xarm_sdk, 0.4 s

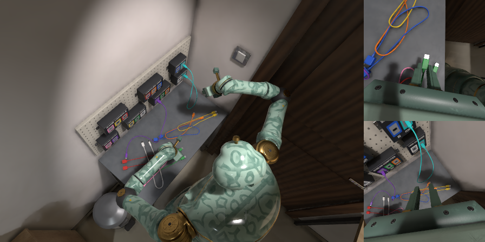R 479 -323 1154, 49 -9 -87, -17 -99 0, 23. L 364 -69 864, 3 -50 -87, -100 -6 1, 14. Base. Camera 103 288 2103, 29 -36 -89, -62 -77 11
right.set_servo_cartesian([479.1, -322.5, 1154.2, 179.9, -30.0, -9.9])
right.set_gripper_position(175)
left.set_servo_cartesian([363.7, -68.9, 863.9, 179.7, -30.0, -86.2])
left.set_gripper_position(106)
base.move(0.0, 0.0, 0.0)

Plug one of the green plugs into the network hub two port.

right.set_servo_cartesian([478.8, -322.2, 1154.3, 179.9, -30.0, -9.9])
left.set_servo_cartesian([368.4, -42.5, 982.2, 179.4, -29.9, -76.6])
left.set_gripper_position(0)
